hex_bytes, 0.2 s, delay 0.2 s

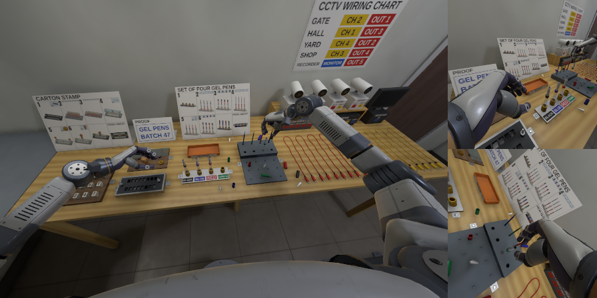R 218 494 534, 0 100 0, -70 0 71, 21, tips 15 29 124, 24 65 125, 6 65 125, -10 40 66, -21 39 59. L -297 501 371, 72 68 12, -14 30 -94, 24, tips 15 -27 124, 21 -66 126, 4 -66 126, -12 -67 122, -27 -69 109. Base. Head -7 49. Camera 655, 0 75 66, 100 0 0

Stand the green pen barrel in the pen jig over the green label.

8058058B6800800800C94800800800800800800800800800800800800800800800800800800800800800BF9800800800800800800800800800800800800800800800800800800800800
